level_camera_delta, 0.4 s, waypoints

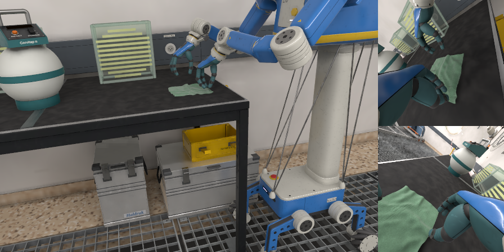R -43 271 1356, 3 99 -10, -98 1 -21, 48, tips 15 15 124, 21 78 125, 4 78 125. L 63 306 1222, 0 100 1, 87 1 -49, 5, tips 15 -37 124, 21 -57 125, 4 -58 125. Base. Camera 1172, -2 37 93, 100 6 0

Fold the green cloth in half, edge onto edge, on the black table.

R502500499500499501499t500500500i500500500m500501500 L473486497504470499520t500511500i500489500m500490500 B500500500
